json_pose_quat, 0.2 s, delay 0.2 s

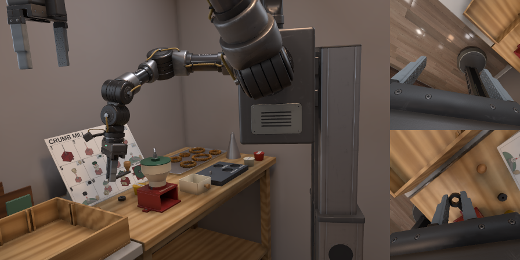R 588 -46 158, 13 12 -98, 68 -74 0, 23. L 462 429 546, 0 0 -100, 0 -100 0, 110. Base. Camera 57 1052 539, 20 -96 -20, -98 -19 -6
{"right": {"position": [0.588, -0.046, 0.158], "rotation": [0.032, -0.928, -0.361, -0.084], "gripper": 0.023}, "left": {"position": [0.462, 0.429, 0.546], "rotation": [0.000, 1.000, 0.001, 0.000], "gripper": 0.110}, "base": [0.000, 0.000, 0.000]}

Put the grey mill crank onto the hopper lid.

{"right": {"position": [0.544, -0.096, 0.244], "rotation": [0.031, -0.937, -0.339, -0.082], "gripper": 0.000}}
